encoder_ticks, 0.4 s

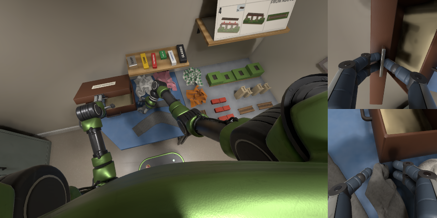R joints -14 22 51 42 -96 0, 535 51 50, 21 63 -75, 98 -13 16, 40, tips 0 -29 146, 12 28 147, -12 28 147. L joints 5 -9 118 2 -87 -5, 555 251 227, 88 0 -48, -48 0 -88, 4, tips 0 10 143, 12 -11 145, -12 -11 145. Torso joints 756. Base. Camera 91 -14 939, 40 -10 -91, -24 -97 0
1885,2296,2634,2527,955,2045,40,0,-29,146,12,28,147,-12,28,147,2108,1941,3393,2068,1055,1991,4,0,10,143,12,-11,145,-12,-11,145,756,0,0,2048

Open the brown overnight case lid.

1885,2296,2634,2527,955,2045,40,0,-28,146,12,28,147,-12,28,147,2106,1961,3399,2065,1020,1993,0,0,7,142,12,-9,145,-12,-9,145,756,0,0,2048
